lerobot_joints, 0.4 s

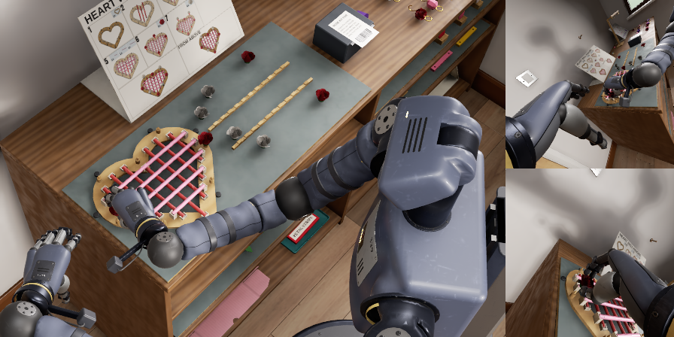R joints 31 0 -39 75 -51 -90 80, 640 -166 77, 36 -42 -83, 56 -62 55, 23, tips 15 27 124, 23 64 125, 6 65 125, -10 42 56, -22 42 51. L joints 71 18 -46 45 108 -81 -70, 661 71 247, -2 -40 -91, -5 91 -40, 96, tips 15 12 123, 21 -106 124, 4 -106 125, -13 -107 122, -28 -104 102. Torso joints 708. Camera 296 711 1621, 3 -56 -83, -99 -14 5
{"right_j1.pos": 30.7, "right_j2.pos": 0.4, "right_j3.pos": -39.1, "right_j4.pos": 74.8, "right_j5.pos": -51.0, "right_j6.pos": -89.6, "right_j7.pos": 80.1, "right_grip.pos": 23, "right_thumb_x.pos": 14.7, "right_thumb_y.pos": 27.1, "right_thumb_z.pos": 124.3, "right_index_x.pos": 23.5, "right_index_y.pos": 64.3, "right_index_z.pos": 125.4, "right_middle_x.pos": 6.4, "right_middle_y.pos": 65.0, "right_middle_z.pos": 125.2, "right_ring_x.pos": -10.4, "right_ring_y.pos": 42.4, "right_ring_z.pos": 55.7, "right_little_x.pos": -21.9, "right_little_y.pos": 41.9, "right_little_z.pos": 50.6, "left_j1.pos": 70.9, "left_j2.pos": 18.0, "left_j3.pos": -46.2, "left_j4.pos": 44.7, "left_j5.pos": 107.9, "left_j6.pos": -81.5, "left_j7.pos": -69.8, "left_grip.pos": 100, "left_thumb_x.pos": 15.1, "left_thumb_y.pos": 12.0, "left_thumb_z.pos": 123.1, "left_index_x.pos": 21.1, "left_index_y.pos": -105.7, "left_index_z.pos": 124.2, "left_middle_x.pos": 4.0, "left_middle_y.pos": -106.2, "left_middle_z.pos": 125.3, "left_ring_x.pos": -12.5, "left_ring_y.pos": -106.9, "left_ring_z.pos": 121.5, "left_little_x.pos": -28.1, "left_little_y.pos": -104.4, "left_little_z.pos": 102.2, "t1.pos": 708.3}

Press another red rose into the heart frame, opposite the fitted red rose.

{"right_j1.pos": 30.6, "right_j2.pos": -0.1, "right_j3.pos": -39.2, "right_j4.pos": 73.1, "right_j5.pos": -51.3, "right_j6.pos": -88.7, "right_j7.pos": 81.5, "right_grip.pos": 8, "right_thumb_x.pos": 16.2, "right_thumb_y.pos": 40.1, "right_thumb_z.pos": 120.6, "right_index_x.pos": 22.6, "right_index_y.pos": 58.3, "right_index_z.pos": 123.6, "right_middle_x.pos": 6.2, "right_middle_y.pos": 58.6, "right_middle_z.pos": 122.7, "right_ring_x.pos": -10.6, "right_ring_y.pos": 42.6, "right_ring_z.pos": 55.4, "right_little_x.pos": -21.3, "right_little_y.pos": 41.0, "right_little_z.pos": 51.2, "left_j1.pos": 70.9, "left_j2.pos": 17.9, "left_j3.pos": -46.2, "left_j4.pos": 44.6, "left_j5.pos": 108.0, "left_j6.pos": -81.5, "left_j7.pos": -69.8, "left_grip.pos": 100, "left_thumb_x.pos": 15.1, "left_thumb_y.pos": 12.0, "left_thumb_z.pos": 123.1, "left_index_x.pos": 21.1, "left_index_y.pos": -105.7, "left_index_z.pos": 124.2, "left_middle_x.pos": 4.0, "left_middle_y.pos": -106.2, "left_middle_z.pos": 125.3, "left_ring_x.pos": -12.5, "left_ring_y.pos": -106.9, "left_ring_z.pos": 121.5, "left_little_x.pos": -28.1, "left_little_y.pos": -104.4, "left_little_z.pos": 102.2, "t1.pos": 708.3}
